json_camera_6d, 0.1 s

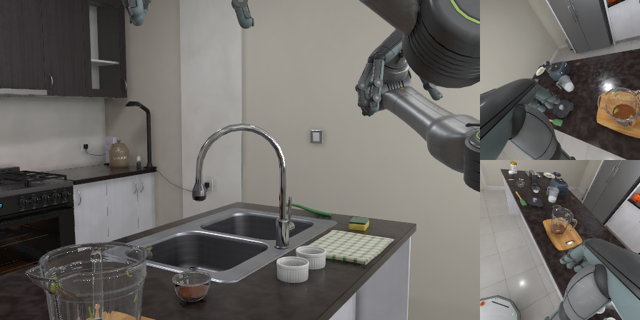R 330 -121 931, 21 97 -12, -97 20 -11, 114, tips 18 -13 147, 25 124 148, 5 125 149, -15 125 145, -33 123 122. L -60 -183 582, 0 99 11, 98 -3 22, 114, tips 18 13 147, 25 -124 148, 5 -124 149, -15 -125 145, -33 -123 122. Camera 466, 0 -99 -11
{"right": {"position": [0.330, -0.121, 0.931], "rotation": [0.079, -0.137, -0.987, -0.974, 0.203, -0.106], "gripper": 0.114, "thumb": [0.018, -0.013, 0.147], "index": [0.025, 0.124, 0.148], "middle": [0.005, 0.125, 0.149], "ring": [-0.015, 0.125, 0.145], "little": [-0.033, 0.123, 0.122]}, "left": {"position": [-0.060, -0.183, 0.582], "rotation": [-0.219, -0.103, 0.970, 0.976, -0.026, 0.218], "gripper": 0.114, "thumb": [0.018, 0.013, 0.147], "index": [0.025, -0.124, 0.148], "middle": [0.005, -0.124, 0.149], "ring": [-0.015, -0.125, 0.145], "little": [-0.033, -0.123, 0.122]}}

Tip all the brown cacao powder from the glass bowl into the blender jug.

{"right": {"position": [0.326, -0.121, 0.917], "rotation": [-0.022, -0.219, -0.975, -0.942, 0.333, -0.053], "gripper": 0.114, "thumb": [0.018, -0.013, 0.147], "index": [0.025, 0.124, 0.148], "middle": [0.005, 0.125, 0.149], "ring": [-0.015, 0.125, 0.145], "little": [-0.033, 0.123, 0.122]}, "left": {"position": [-0.060, -0.182, 0.581], "rotation": [-0.219, -0.104, 0.970, 0.976, -0.026, 0.218], "gripper": 0.114, "thumb": [0.018, 0.013, 0.147], "index": [0.025, -0.124, 0.148], "middle": [0.005, -0.124, 0.149], "ring": [-0.015, -0.125, 0.145], "little": [-0.033, -0.123, 0.122]}}
